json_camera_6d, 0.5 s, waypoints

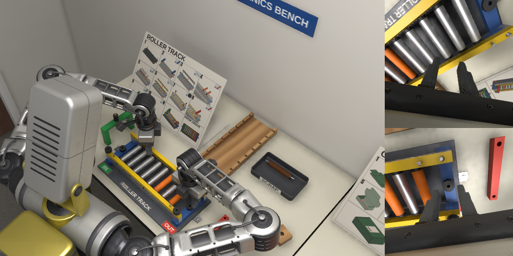R -8 233 1296, 0 66 75, 75 49 -43, 32. L -148 67 1397, 1 66 75, 0 -75 66, 32. Base. Camera 1208, 0 -66 -75
{"right": {"position": [-0.008, 0.233, 1.296], "rotation": [0.657, -0.563, 0.501, 0.754, 0.493, -0.434], "gripper": 0.032}, "left": {"position": [-0.148, 0.067, 1.397], "rotation": [-1.000, 0.000, 0.007, 0.004, -0.755, 0.656], "gripper": 0.032}, "base": [0.000, 0.000, 0.000]}

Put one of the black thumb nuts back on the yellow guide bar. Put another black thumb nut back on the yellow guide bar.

{"right": {"position": [-0.008, 0.233, 1.296], "rotation": [0.659, -0.563, 0.499, 0.753, 0.494, -0.435], "gripper": 0.032}, "left": {"position": [-0.216, 0.043, 1.420], "rotation": [-0.587, 0.608, -0.534, -0.809, -0.444, 0.385], "gripper": 0.032}, "base": [0.000, 0.000, 0.000]}
